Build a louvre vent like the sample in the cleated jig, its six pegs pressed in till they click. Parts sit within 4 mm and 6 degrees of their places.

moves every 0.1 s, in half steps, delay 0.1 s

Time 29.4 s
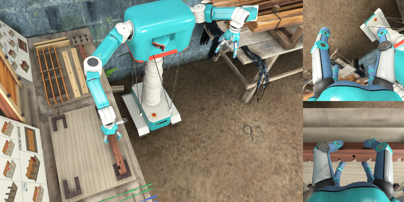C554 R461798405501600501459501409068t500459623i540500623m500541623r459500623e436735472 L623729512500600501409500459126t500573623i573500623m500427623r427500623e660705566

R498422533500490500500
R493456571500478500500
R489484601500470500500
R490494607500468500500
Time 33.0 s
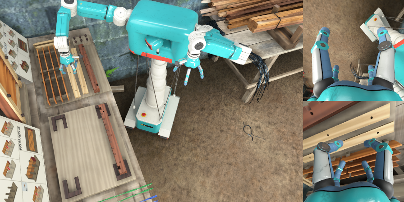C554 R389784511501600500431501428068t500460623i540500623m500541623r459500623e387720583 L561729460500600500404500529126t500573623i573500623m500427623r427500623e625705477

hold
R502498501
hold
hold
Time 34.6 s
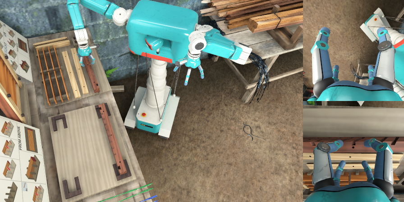C554 R410792538500600500462500408068t500460623i540500623m500541623r459500623e392710603 L562729460500600500404500528126t500573623i573500623m500427623r427500623e625705477

hold
hold
hold
hold
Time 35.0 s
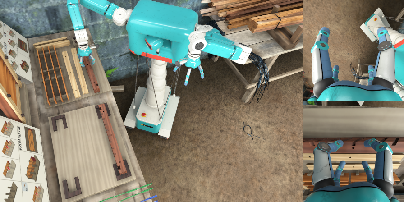C554 R409792538500600500461500408068t500460623i540500623m500541623r459500623e392710603 L562729460500600500404500528126t500573623i573500623m500427623r427500623e625705477

hold
hold
hold
R497498501
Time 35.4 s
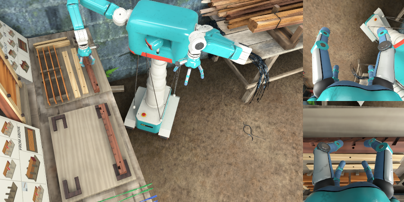C554 R409792538500600500461500408068t500460623i540500623m500541623r459500623e392710603 L562729460500600500404500528126t500573623i573500623m500427623r427500623e625705477

hold
hold
hold
R501512503503498499500
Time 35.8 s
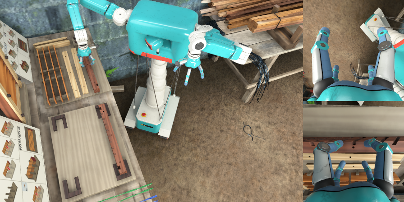C554 R409792538500600500461500408068t500460623i540500623m500541623r459500623e392710603 L562729460500600500404500528126t500573623i573500623m500427623r427500623e625705477

R503526504
R502536501
R502538501
R502532501
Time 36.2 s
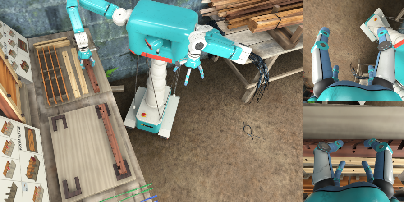C554 R409799539501600501462501407068t500460623i540500623m500541623r459500623e391713601 L562729460500600500404500528126t500573623i573500623m500427623r427500623e625705477

R500520500500500500500
R500510500
hold
hold
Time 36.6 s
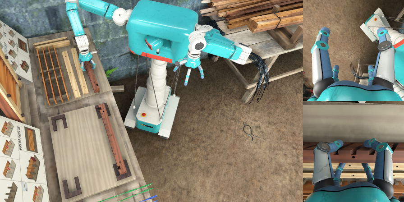C554 R409803539501600501462501407068t500460623i540500623m500541623r459500623e390715599 L562729460500600500404500528126t500573623i573500623m500427623r427500623e625705477

hold
Rt500505500i495500500m500495500r505500500
hold
Rt500505500
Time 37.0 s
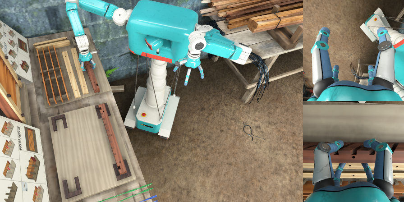C554 R409803539501600501462501407064t500462623i539500623m500539623r461500623e390715599 L562729460500600500404500528126t500573623i573500623m500427623r427500623e625705477

Rt500505500i495500500m500496500r505500500
Rt500505500i501500500m500496500r505500500
Rt500501500i501500500m500496500
Rm500496500r505500500
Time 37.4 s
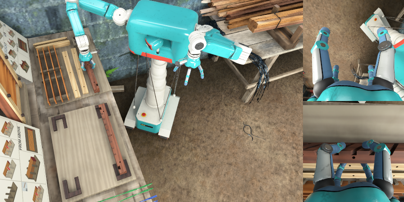C554 R409803539501600501462501407054t500467624i536500623m500534623r467500623e390715599 L562729460500600500404500528126t500573623i573500623m500427623r427500623e625705477

Rm500496500r505500500
Rm500496500
Rm500496500r499500500
Rt500504499i496500500r504500499
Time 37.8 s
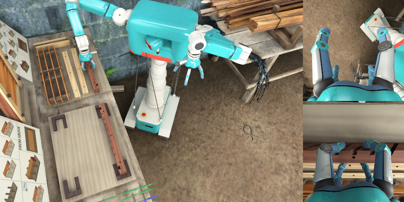C554 R409803539501600501462501407052t500466624i537500623m500531623r469500623e390715599 L562729460500600500404500528126t500573623i573500623m500427623r427500623e625705477

Rt500510497i487500497m500489497r513500496
Rt500516495i478500494m500481493r522500492
Rt500518494i477500492m500478491r524500490
hold
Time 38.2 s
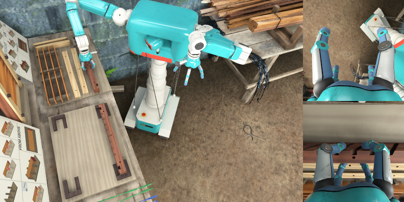C554 R409803539501600501462501407047t500468623i534500623m500529623r472500623e390715599 L562729460500600500404500528126t500573623i573500623m500427623r427500623e625705477

Rt500516494i479500493
hold
hold
hold
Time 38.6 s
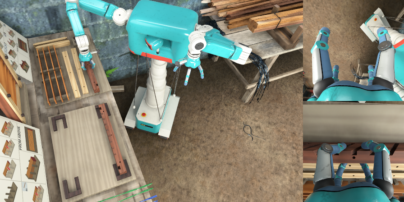C554 R409803539501600501462501407047t500468623i533500622m500529622r472500623e390715599 L562729460500600500404500528126t500573623i573500623m500427623r427500623e625705477

hold
hold
R502476501
R502452501
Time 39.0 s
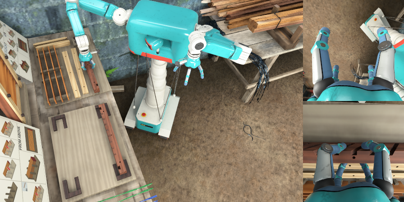C554 R409803539501600501462501407047t500468623i533500622m500529623r472500623e390715599 L562729460500600500404500528126t500573623i573500623m500427623r427500623e625705477

R500422500
R501404494
R507414465500504500500
R513446434500510500500
